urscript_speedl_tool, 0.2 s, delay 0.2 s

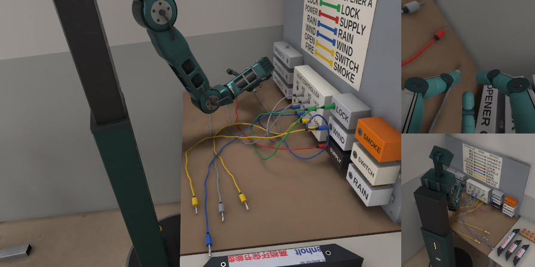R 173 512 1260, 14 41 90, 85 -52 10, 27, tips 0 -21 153, 19 11 152, -19 11 153. Base. Camera 605, -6 52 85, 99 11 0

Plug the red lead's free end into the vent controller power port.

speedl(in_tool([-0.032, -0.058, 0.038, 0.24, -0.06, 0.10]), a=5)
rq_move(209)
set_thumb([0.000, 0.000, 0.000])
set_index([0.000, 0.000, 0.000])
set_middle([0.000, 0.000, 0.000])
set_base([0.000, 0.000, 0.00])
